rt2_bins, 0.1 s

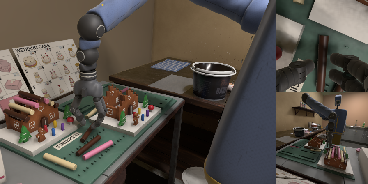R 657 88 60, 1 2 -100, -87 -49 -2, 25, tips 0 -24 176, 15 23 178, -15 23 178. Camera 13 620 503, 57 -74 -36, -78 -62 4

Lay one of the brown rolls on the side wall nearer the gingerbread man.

0 128 127 124 126 128 126 214 128 128 128 128 128 128 128 128 128
